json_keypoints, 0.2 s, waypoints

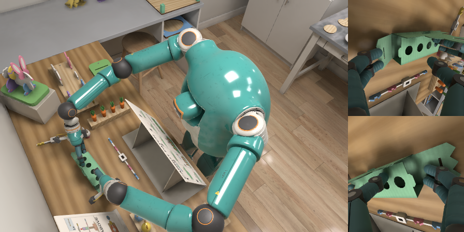R 598 -56 835, 3 45 -89, -5 -89 -45, 60, tips 0 -39 146, 12 38 146, -12 38 147. L 542 99 878, 20 -59 -78, 25 -74 62, 76, tips 0 46 146, 12 -47 146, -12 -47 146. Base. Camera 496 543 1899, -28 -51 -81, -92 38 7
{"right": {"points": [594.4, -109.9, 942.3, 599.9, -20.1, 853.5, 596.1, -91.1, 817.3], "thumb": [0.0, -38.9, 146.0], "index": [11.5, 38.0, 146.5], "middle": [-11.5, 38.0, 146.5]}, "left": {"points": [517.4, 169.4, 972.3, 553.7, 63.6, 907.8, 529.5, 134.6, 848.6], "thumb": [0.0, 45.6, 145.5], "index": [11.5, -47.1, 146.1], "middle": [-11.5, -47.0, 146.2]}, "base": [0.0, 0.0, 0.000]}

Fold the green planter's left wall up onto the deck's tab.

{"right": {"points": [594.4, -107.7, 932.0, 598.4, -27.5, 837.2, 595.4, -86.0, 809.7], "thumb": [0.0, -31.3, 146.3], "index": [11.5, 38.3, 147.1], "middle": [-11.5, 37.6, 146.5]}, "left": {"points": [519.9, 163.8, 973.6, 556.7, 55.1, 916.5, 535.8, 117.2, 855.3], "thumb": [0.0, 46.0, 145.5], "index": [11.5, -41.3, 146.8], "middle": [-11.5, -41.4, 147.2]}, "base": [0.0, -0.2, 0.000]}
